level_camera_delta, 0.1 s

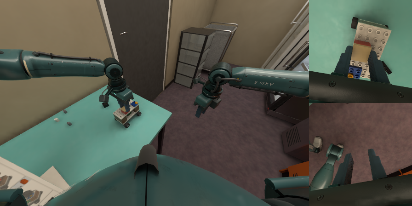R 222 388 313, 1 100 0, 80 -1 60, 30. L -149 386 346, 0 100 0, -81 0 59, 31. Base. Head -3 46. Camera 501, 0 71 70, 100 0 0

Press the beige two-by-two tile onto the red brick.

R500500501 L499509499499500500469
